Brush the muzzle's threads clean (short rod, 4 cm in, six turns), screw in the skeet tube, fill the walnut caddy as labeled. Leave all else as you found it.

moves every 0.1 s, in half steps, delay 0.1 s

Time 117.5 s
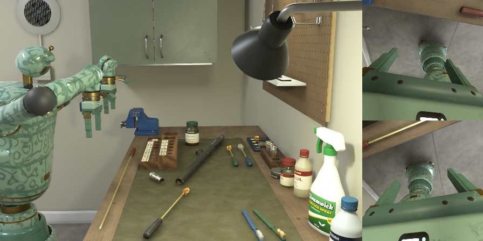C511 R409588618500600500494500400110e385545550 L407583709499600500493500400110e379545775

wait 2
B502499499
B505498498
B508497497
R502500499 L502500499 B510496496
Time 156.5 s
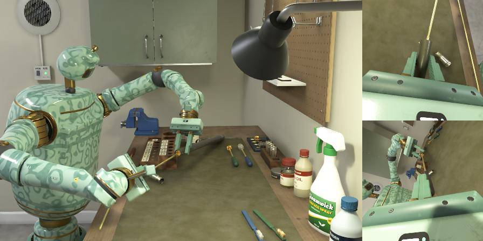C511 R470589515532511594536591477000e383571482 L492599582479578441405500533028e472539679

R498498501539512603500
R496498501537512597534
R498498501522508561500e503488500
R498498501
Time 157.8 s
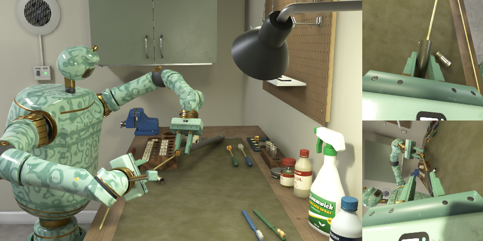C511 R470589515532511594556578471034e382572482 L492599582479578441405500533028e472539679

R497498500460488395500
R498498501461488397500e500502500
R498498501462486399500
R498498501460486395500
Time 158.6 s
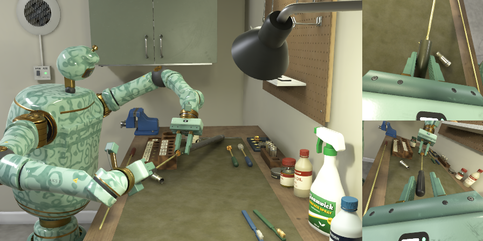C511 R470589515533512594570431484034e382575482 L492599582479578441405500533028e472539679

R498498501463486396500e498502501
R498498501463486396500
R497498500460488395500
R496498501460488395500
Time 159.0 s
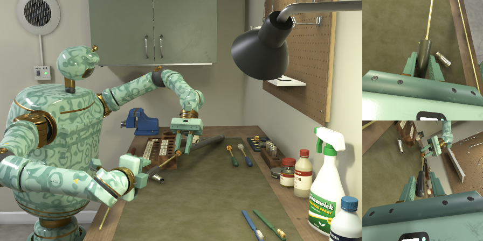C511 R470589515532512594501401512034e382576482 L492599582479578441405500532028e472539679

R496498501461486394500
R498498501461486397500
R498498501462488399500
R498498501463488396500e502500499
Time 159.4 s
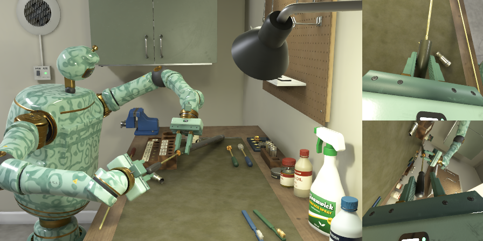C511 R470589515532512594430436532034e381579482 L492599582479578441405500532028e472539679

R498498501461486397500
R498496501460486395500
R498498501463486396500
R497498500463486396500
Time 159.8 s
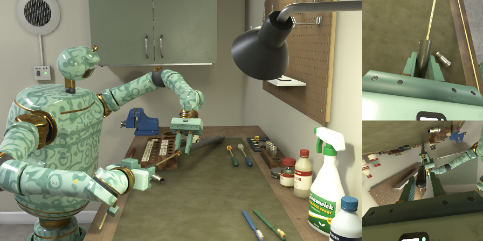C511 R470589515532511594407523529034e382580482 L492599582479578441405500533028e472539679

R497498500461486397500
R497498502463488403500
R497498502478492439500
R498498501492498479500
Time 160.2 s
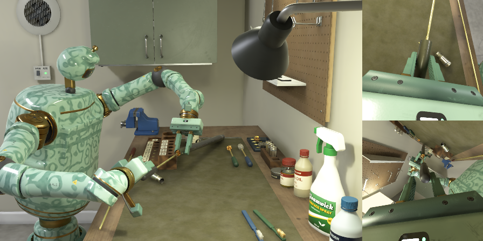C511 R470589515532512594434574514034e382582482 L492599582479578441405500533028e472539679

R498498501
R498498501500500500466
hold
hold
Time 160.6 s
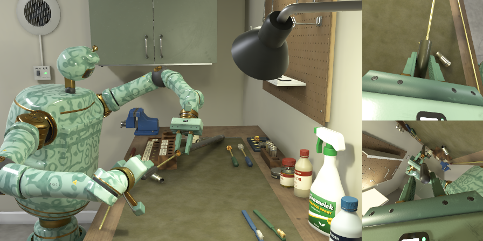C511 R470589515533512594434574513011e382582482 L492599582479578441405500533028e472539679

hold
R496498501503500508500
R496498501517506542500
R498498501531510582500e497486500
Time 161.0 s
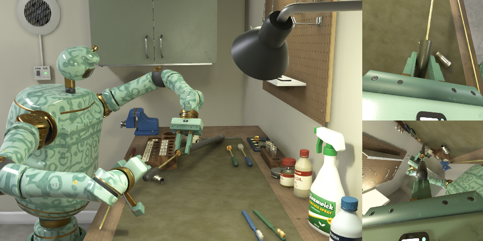C511 R470589515532512594425564518000e381581482 L492600582479578441405500532028e472539679

R498498501537512600500
R498498501538514601500
R497500500538514601500
R497498500539514603500
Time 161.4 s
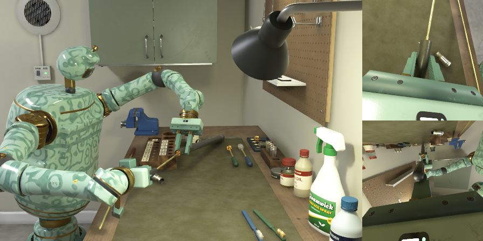C511 R470589515532512594406489534000e382579482 L492600582479578441405500533028e472539679

R498498501539514603500
R498498501539512603500
R497498500540514605500
R497498500538514601500e499486498
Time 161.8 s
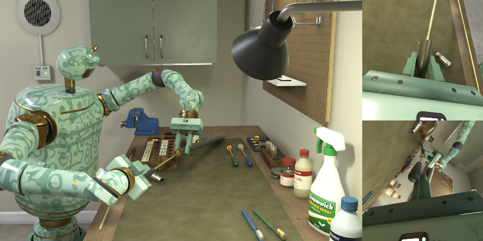C511 R470589515533511594457414525000e382578482 L492600582479578441405500533028e472539679

R497498502539512603500
R498498501537512604500
R498500501537514604500
R497498500539514603500
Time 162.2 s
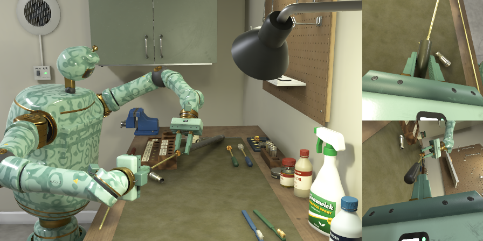C511 R470589515532512594524403504000e382576482 L492600582479578441405500533028e472539679

R496498501539512603500
R498498501539512603500e503488500
R498498501539514603500
R497496500538514601500
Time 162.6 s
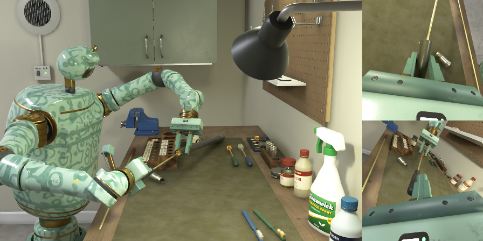C511 R470589515533511594584450477000e382574482 L492599582479578441405500532028e472539679

R496498501537512604500
R498498501539512606500
R498498501539512603500
R498498501538512601500e503488500
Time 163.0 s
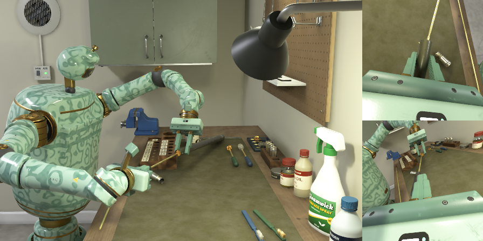C511 R470589515532512594585540466000e382573482 L492600582479578441405500533028e472539679

R498498501539514603500
R498498501539514603500
R496498501539512603500
R497498502540512605500
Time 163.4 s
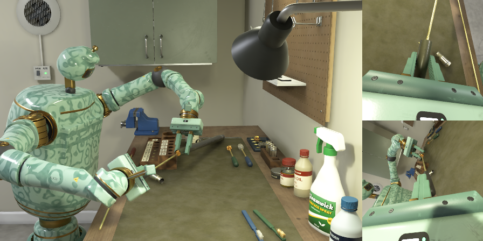C511 R470589515532512594526594479000e382571482 L492599582479578441405500533028e472539679

R498498501539512603500e501486502
R498498501537512597534
R498498501522508561500
hold
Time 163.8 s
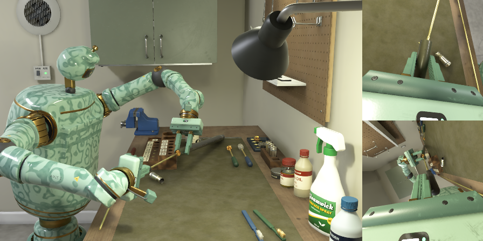C511 R470589515532512594470595499034e383569482 L492600582479578441405500533028e472539679

hold
hold
R496498501500500500500
hold
R498498501
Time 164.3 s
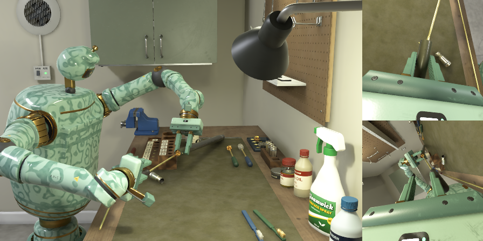C511 R470589515532512594470595499034e383569482 L492599582479578441405500533028e472539679

hold
R498498501497498492500
R497498500483494458500
R497498500469490418500
R497498500462488399500
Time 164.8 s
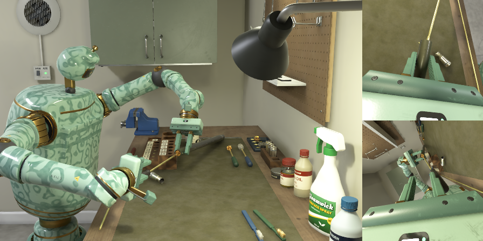C511 R470589515532512594501599487034e383570482 L492600582479578441405500533028e472539679

R497498502463488396500
R497498502461488394500
R497498500461488397500e502504499
R497498500461486397500
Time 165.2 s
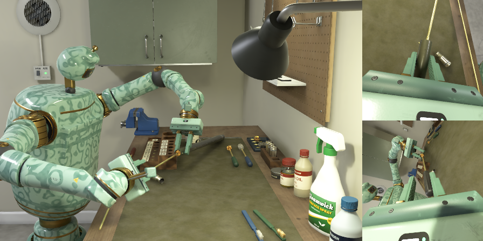C511 R470589515533511594564570469034e382572482 L492599582479578441405500533028e472539679

R498498501461486397500
R498500501461488397500
R497498500461488397500
R497498500460488395500
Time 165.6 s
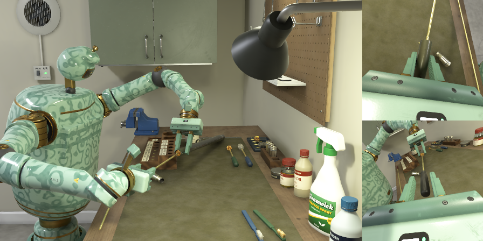C511 R470589515532511594595496468034e382574482 L492599582479578441405500533028e472539679

R498498501460488395500e497502500
R497498502460486395500
R496498501461486397500
R497498500462486399500
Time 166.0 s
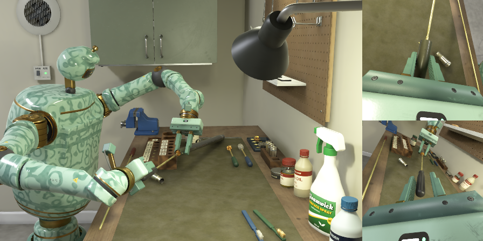C511 R470589515532512594555417492034e382575482 L492599582479578441405500533028e472539679

R498498501464488397500
R498498501463488396500
R497498500461488397500e500502500
R498498501461486397500
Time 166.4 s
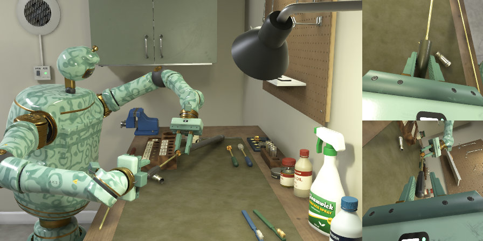C511 R470589515533512594481404519034e381577482 L492599582479578441405500533028e472539679

R498498501460486395500
R498500501461488397500
R497498500463488396500
R497496500463486396500
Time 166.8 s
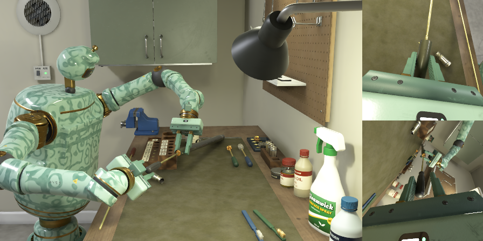C511 R470589515533512594424444533034e381579482 L492599582479578441405500532028e472539679

R498498501461486397500e503502500
R498498501460486395500
R497498502461486397500
R497498502461486397500
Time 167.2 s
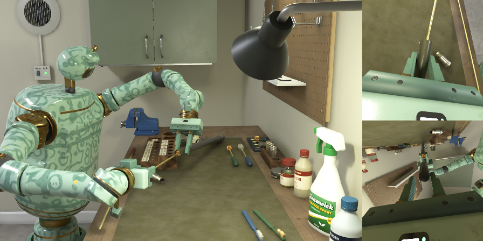C511 R470589515532512594410534527034e382580482 L492599582479578441405500533028e472539679

R498498501464488405500
R498498501478492439500
R498498501492496476500
hold
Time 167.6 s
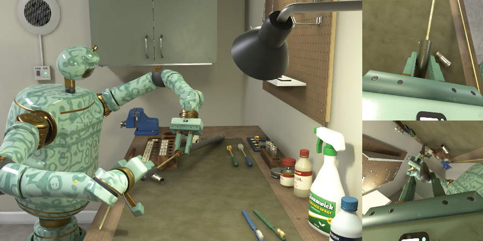C511 R470589515532512594434574513034e382582483 L492599582479578441405500533028e472539679

R497498500500500500466
hold
hold
hold
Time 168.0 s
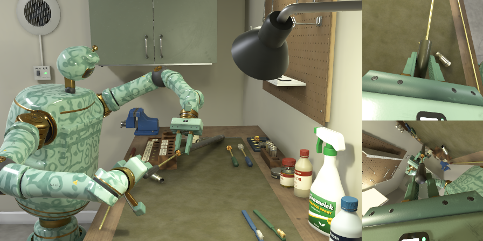C511 R470589515532512594435574513000e382582483 L492599582479578441405500533028e472539679

R498498501503502508500
R497498502517506542500
R497498502531510582500
R498498501537512600500e502488499
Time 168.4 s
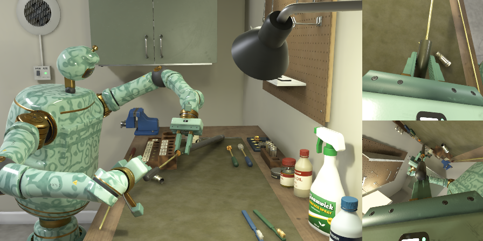C511 R470589515532511594421557520000e382581482 L492599582479578441405500533028e472539679

R498498501539514603500
R497498500540514605500
R497498500539514603500
R498498501537512604500
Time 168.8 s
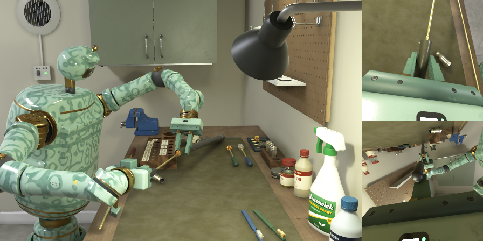C511 R470589515532511594408479534000e382579482 L492599582479578441405500533028e472539679

R498498501537512604500e500488500
R498500501539514603500
R497498500539514603500
R496498501539514603500
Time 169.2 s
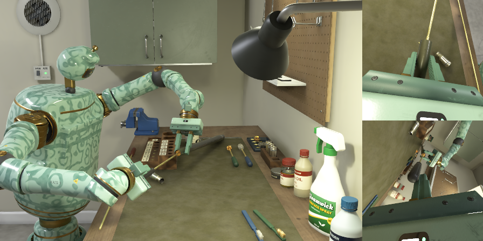C511 R470589515532511594456414525000e382577482 L492599582479578441405500533028e472539679

R498498501539514606500
R498498501539512603500e504488499
R498498501539512603500
R497498500537514604500
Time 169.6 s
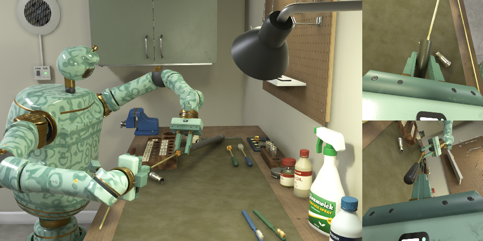C511 R470589515532511594533406500000e382576482 L492599582479578441405500533028e472539679

R496498501539514603500
R497498502539512603500
R498498501539512603500
R498498501539512603500e503486500
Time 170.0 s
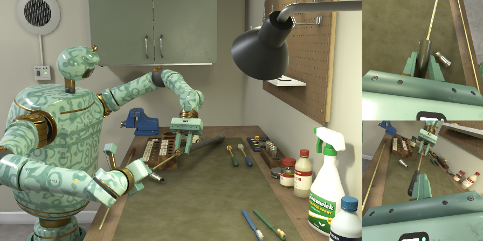C511 R470589515532511594588460475000e382575482 L492599582479578441405500533028e472539679

R496498501539512603500
R497498502538512601500
R498500501537514604500
R498498501539514606500
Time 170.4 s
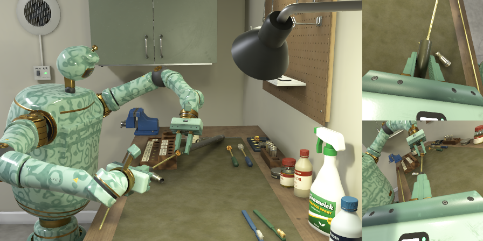C511 R470589515532511594585540466000e382572482 L492599582479578441405500533028e472539679

R497498500539512603500
R497498500539512603500
R498498501539512603500e503488500
R498496501539512603500
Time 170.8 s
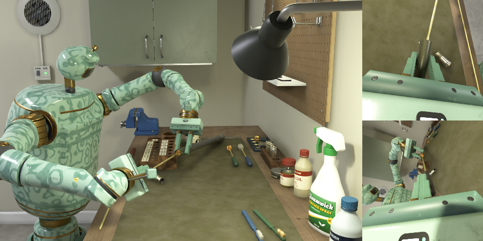C511 R470589515532512594526594479000e383571482 L492599582479578441405500533028e472539679

R498498501537512597534
R497498502521508559500
R497498502508502521500
hold
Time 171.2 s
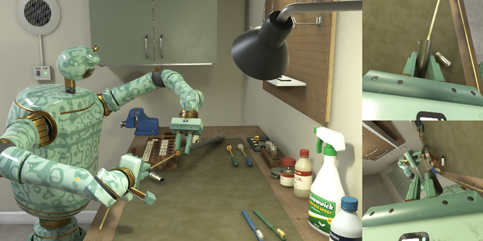C511 R470589515532512594470595498034e383570482 L492599582479578441405500533028e472539679

hold
hold
R498498501482496456500
R498498501467490412500
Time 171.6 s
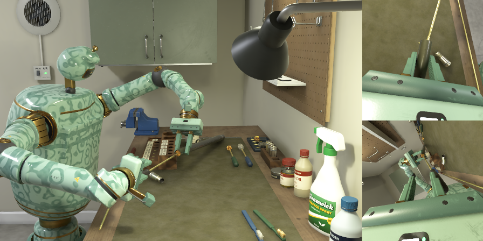C511 R470589515532512594481598494034e383570482 L492599582479578441405500533028e472539679

R497498500461488397500e497504500
R497498500461488397500
R496498501461486397500
R496498501460486395500
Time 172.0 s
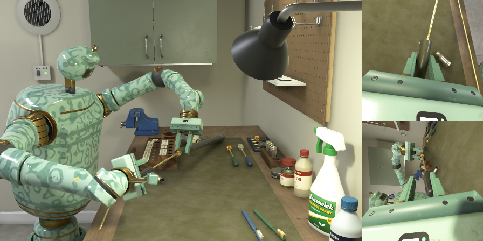C511 R470589515532512594548583473034e382572482 L492599582479578440405500533028e472539679

R498498501461488397500
R498498501461488397500
R498498501463486396500
R497498500461486397500e500502500
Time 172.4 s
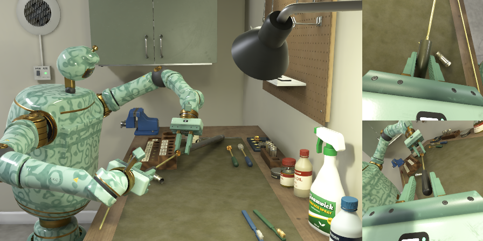C511 R470589515532511594594506467034e382574482 L492599582479578441405500533028e472539679

R497498500460488395500
R498498501461488397500
R498498501461486397500
R498498501463486396500
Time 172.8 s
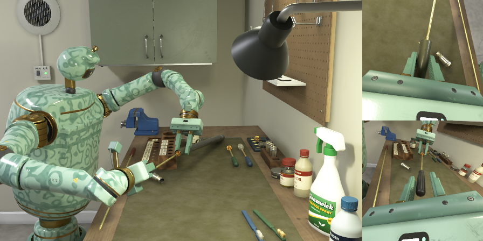C511 R470589515532512594576438482034e382575482 L492599582479578441405500533028e472539679

R497498500463488396500
R497498500461488397500
R497498502461488397500e500500500
R497498502461486397500
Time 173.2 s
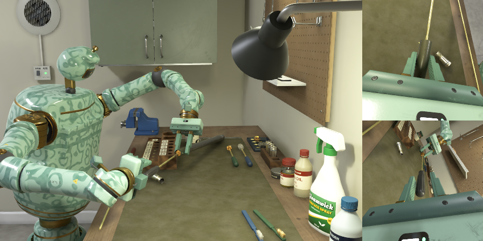C511 R470589515532512594510401509034e382577482 L492599582479578441405500533028e472539679

R498498501460486395500
R497500500461488394500
R497498500464488397500
R498498501464488405500
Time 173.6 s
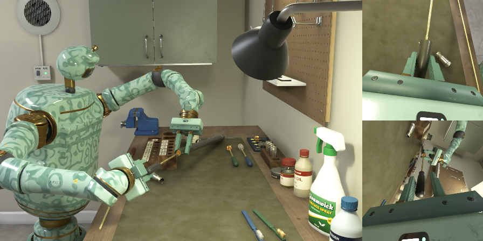C511 R470589515533511594437429531034e381578482 L492600582479578441405500532028e472539679

R498498501476492438500
hold
hold
R498498501500500500466
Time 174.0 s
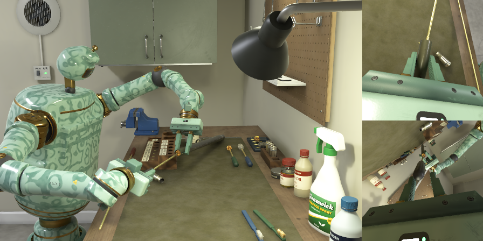C511 R470589515532511594415461534034e382579482 L492600582479578441405500533028e472539679

hold
hold
hold
R497498502503500508500
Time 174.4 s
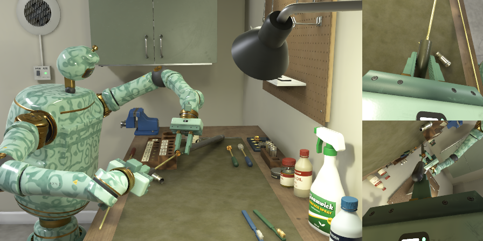C511 R470589515532511594415461534000e382579482 L492600582479578441405500533028e472539679

R497498502515506544500
R498498501531510582500e497488500
R497498500538512599500
R497498500538512601500
